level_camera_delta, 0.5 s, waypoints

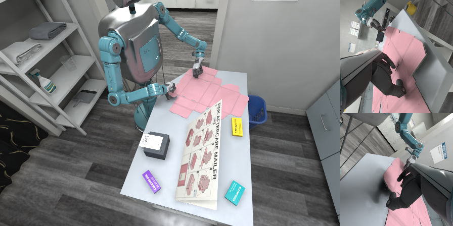R -42 798 743, 30 95 10, 46 -23 86, 25, tips 17 19 107, 17 74 108, 6 44 75. L 164 830 941, 29 90 -31, 55 11 83, 25, tips 16 -19 106, 17 -74 108, 6 -43 74. Base. Camera 833, -6 81 59, 100 8 0

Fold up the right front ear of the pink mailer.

R493516484496501503499t499501500i500500500m500500500 L499504500500500501499t503500501i500500500m500500500 B500500500
